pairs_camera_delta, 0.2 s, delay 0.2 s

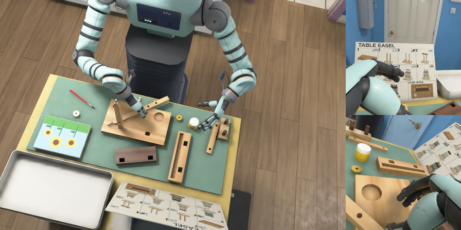R -137 -24 1316, 16 28 95, 58 75 -32, 38, tips 12 14 105, 20 65 105, 5 65 105. L 103 3 1150, -84 29 47, 0 -85 53, 81, tips 13 10 103, 20 -89 104, 5 -90 105. Base. Camera 1312, 9 -40 -91

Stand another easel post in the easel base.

R: position x=-10 y=-9 z=+16 rotation rx=+6.3 ry=+8.8 rz=+3.8 grip=+1 thumb thumb_x=+0 thumb_y=+0 thumb_z=+0 index index_x=+0 index_y=+0 index_z=+0 middle middle_x=+0 middle_y=+0 middle_z=+0 | L: position x=+62 y=+45 z=+55 rotation rx=+0.3 ry=+9.7 rz=-3.7 thumb thumb_x=+0 thumb_y=+0 thumb_z=+0 | base forward=+0 left=+0 turn_left=+0.0
